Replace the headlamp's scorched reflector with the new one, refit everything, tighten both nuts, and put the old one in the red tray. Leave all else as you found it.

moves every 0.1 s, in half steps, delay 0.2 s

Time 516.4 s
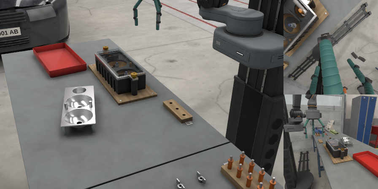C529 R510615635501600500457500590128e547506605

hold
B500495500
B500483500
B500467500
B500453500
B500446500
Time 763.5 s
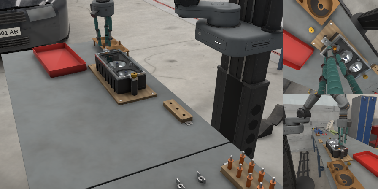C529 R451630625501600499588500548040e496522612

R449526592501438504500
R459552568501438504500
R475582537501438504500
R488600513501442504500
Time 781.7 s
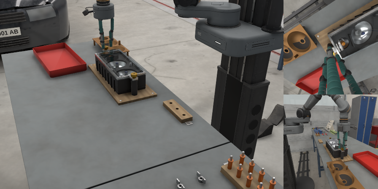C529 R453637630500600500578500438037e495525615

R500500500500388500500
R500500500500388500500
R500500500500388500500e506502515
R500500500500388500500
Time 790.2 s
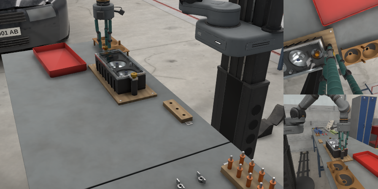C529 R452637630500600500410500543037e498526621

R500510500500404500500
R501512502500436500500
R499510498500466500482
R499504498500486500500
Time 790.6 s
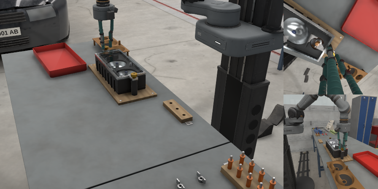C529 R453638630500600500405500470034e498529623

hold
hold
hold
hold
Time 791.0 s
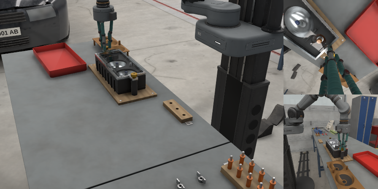C529 R452639630500600500408500460026e498529623

hold
hold
R501500497500528500500
R501500497500574500500
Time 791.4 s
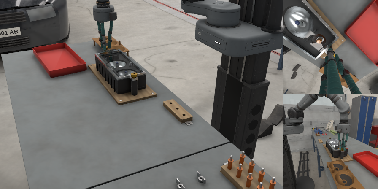C529 R452639630500600500408500460025e498529623

R501500497500608500500
R501500497500618500500
R501500497500620500500
R501500497498620501500
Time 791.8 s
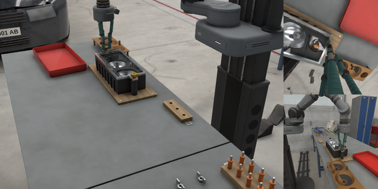C529 R452639630500600500401500517025e497528622

R501500497498620501500
R501500497498620501500
R501500497498620501500
R499500498498620501500
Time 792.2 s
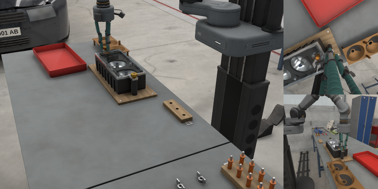C529 R452639631500600501450500587025e496527620

R499500498498620501500
R499500498498620501500
R499500498498620501500
R499500498498618501500
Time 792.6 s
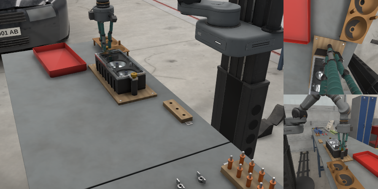C529 R453639630501600501537499593025e495527619

R499500498499618503500
R499500498499618503500e502498499
R499500498498618501500
R499500498498618501500
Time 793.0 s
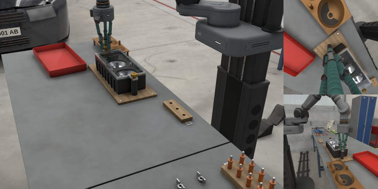C529 R453639630500600500595500530025e495526618

R499500498498620501500
R499500498500618500500
R499500498500618500500
R500500500498618501500
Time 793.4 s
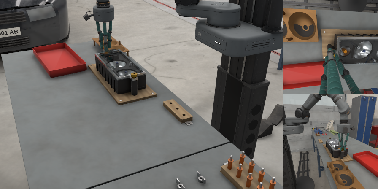C529 R453639630500600500583500445025e494526616

R500500500498618501500
R500500500500618500500
R500500500500594500500
R500500500500546500500
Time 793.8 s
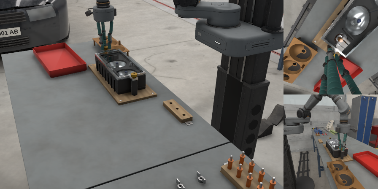C529 R453640630500600500510500401025e494527614

hold
hold
R500500500500500500510
R500500500500500500505
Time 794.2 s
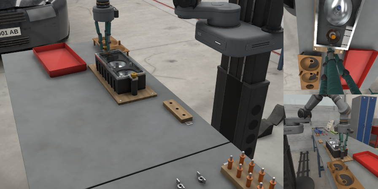C529 R453640630500600500479500402025e494527613

hold
hold
R500498500500496500500
R500488500500484500500
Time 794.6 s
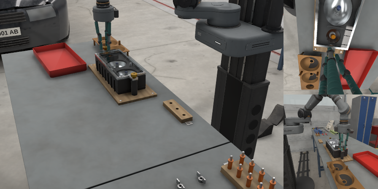C529 R453640630500600500479500402030e494527613

R500482500500466500504
R500486500500434500500
R500496500500404500507
R500500500500390500500e504496516
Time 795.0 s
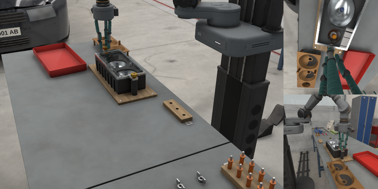C529 R452637630500600500498500400032e495525613

R500500500500388500500
R501500502500388500500
R500500500500388500500
R499500498500388500500
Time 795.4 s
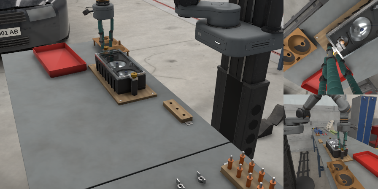C529 R453637630500600500571500430037e495525616

R500500500500388500500
R500500500500388500500
R500500500500388500500
R500500500500388500500
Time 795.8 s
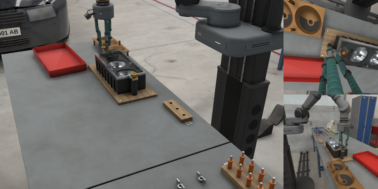C529 R452637630500600501600500507037e496525617

R500500500500388500500
R500500500500388500500
R500500500500390500500
R500500500500388500500
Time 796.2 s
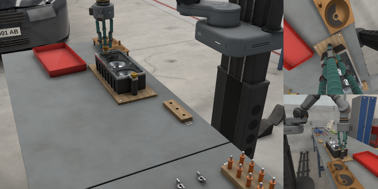C529 R452637630500600500569500572037e496525618

R500500500500388500500
R500500500500388500500
R500500500500388500500
R500500500500388500500
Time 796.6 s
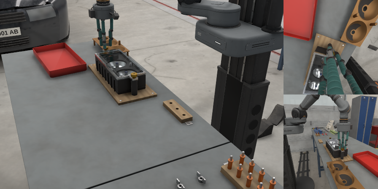C529 R452637630500600500482500598037e497526620

R500500500502388499500
R500500500502388499500
R500502500500388500496
R500506500500388500500
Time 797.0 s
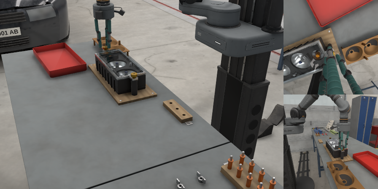C529 R452637630500600500415500552037e498526621

R500510500500394500500
R499512498500420500500e503512507
R500512500500450500483
R501506502500476500500
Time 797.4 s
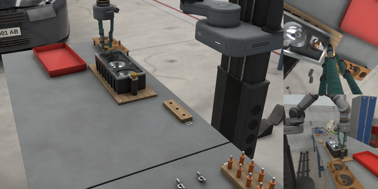C529 R452638630500600500403500476033e498528622

hold
R501500497500500500500
hold
hold
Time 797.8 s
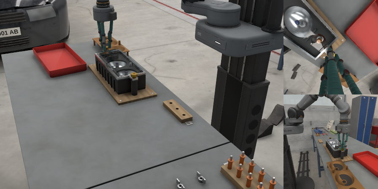C529 R452639631500600500408500460026e498529623

hold
hold
R500500496500510500500
R500500496500550500500
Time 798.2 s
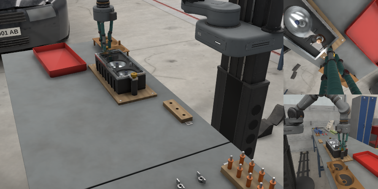C529 R452639631500600500408500460025e498529623

R500500496500594500500
R500500496498616501500
R500500496498620501500
R500500496498620501500
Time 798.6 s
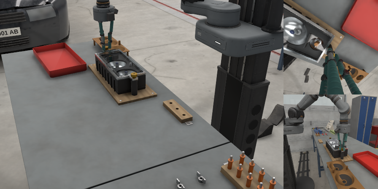C529 R452639631500600500400500494025e498529622

R499500496498620501500
R499500496498622501500
R499500496498622501500
R499500496498620501500
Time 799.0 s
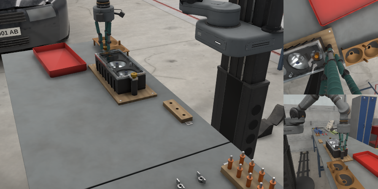C529 R453639631500600501432500574025e497528621

R499500496498620501500
R499500496498620501500
R497500499499620503500
R497500499499622503500e501498502
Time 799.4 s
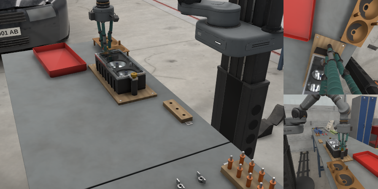C529 R453639630501600501525499597025e495527619

R497500499499622503500
R497500499499620503500
R497500499499618503500
R497500499500618500500
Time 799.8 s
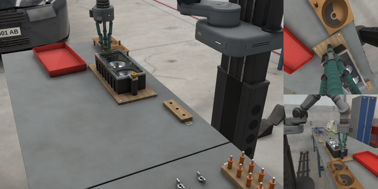C529 R453639630500600500592500540025e495527618

R498500501500620500500
R498500501498622501500
R500500500498622501500
R500500500500624500500
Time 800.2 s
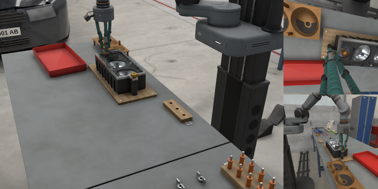C529 R452640630500600500590500456025e494526617

R500500500500626500500
R501500497500628500500
R499500496498620501500
R497500499500580500500
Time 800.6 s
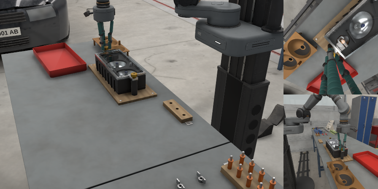C529 R453640630500600500525500403026e494526614

R498500501500534500500
R500500500
hold
R500500500500502500510
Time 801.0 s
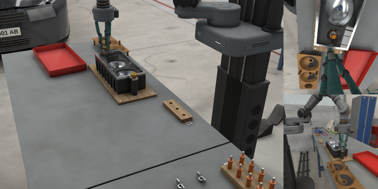C529 R452640630500600500480500402025e494527613

R500500500500502500505
hold
hold
hold
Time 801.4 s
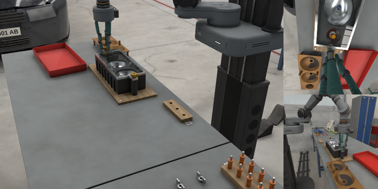C529 R452640630500600500479500402031e494527613

hold
R500476500
R501456502500496500493
R504456511500472500500
R509468529499446498500
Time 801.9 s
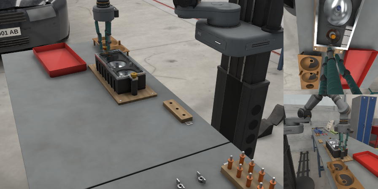C529 R452636630500600500479500402029e496524613

R513484559499428498500
R519496585500418500500
R525502602500410500500e521508580
R528500609500404500500
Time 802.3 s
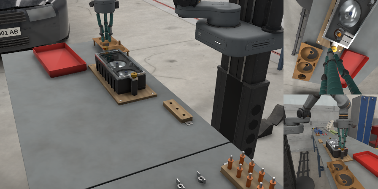C529 R454630637500600500514500401023e498523617

R529500613500400500500
R528502609501400502500
R525504602501400502500
R525510595500402500500
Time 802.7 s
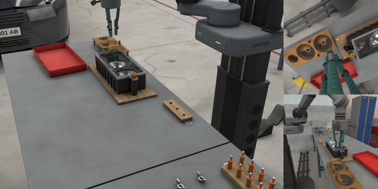C529 R461631663500600500580500441023e504526638

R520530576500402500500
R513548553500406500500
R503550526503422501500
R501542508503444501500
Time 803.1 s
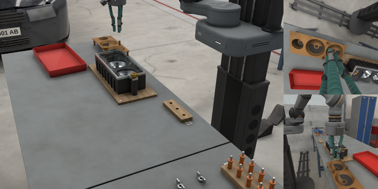C529 R466635681500600499600500510023e506534651

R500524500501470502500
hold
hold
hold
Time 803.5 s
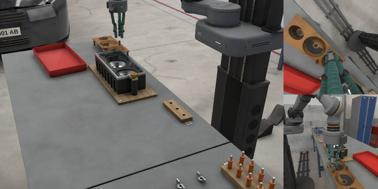C529 R466643683500600500590500543023e506537653

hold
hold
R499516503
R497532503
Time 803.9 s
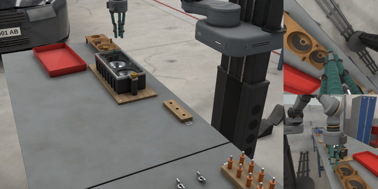C529 R466642683500600500590501543023e506537653

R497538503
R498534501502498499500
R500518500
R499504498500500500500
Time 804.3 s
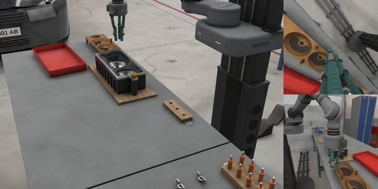C529 R466649684500600500590500543023e504542654

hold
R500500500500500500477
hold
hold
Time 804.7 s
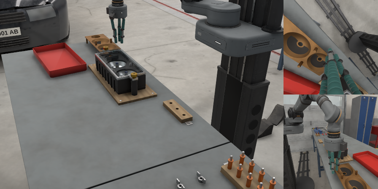C529 R466650684500600500590500544023e503542654

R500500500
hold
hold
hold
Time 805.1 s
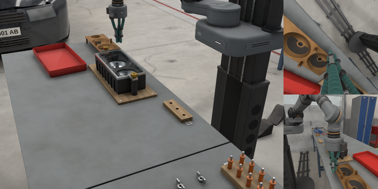C529 R466650684500600500590500544002e503542654

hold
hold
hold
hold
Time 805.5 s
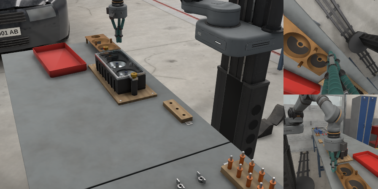C529 R466650684500600500590500544002e503542654

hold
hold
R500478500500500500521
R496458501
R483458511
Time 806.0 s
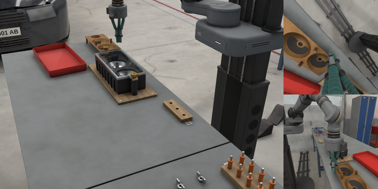C529 R466650684500600500590500544002e503542654

R468474523
R456492531
R453502535
R459510528
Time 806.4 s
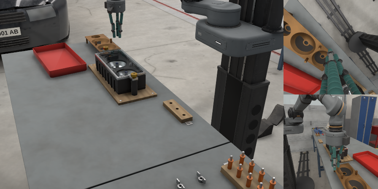C529 R461642687500600500590500544023e502546654

R475524518
R485534510
R491536505
R497526503
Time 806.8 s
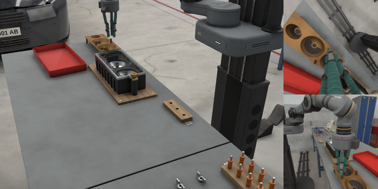C529 R454645692501600500590499543023e499559656

R499512503
hold
hold
R498498501500500500477
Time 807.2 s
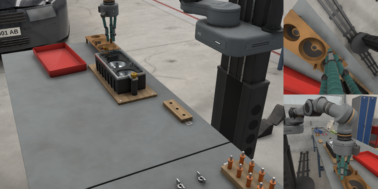C529 R453650692500600500590500544023e498565657

hold
R500500500
hold
hold
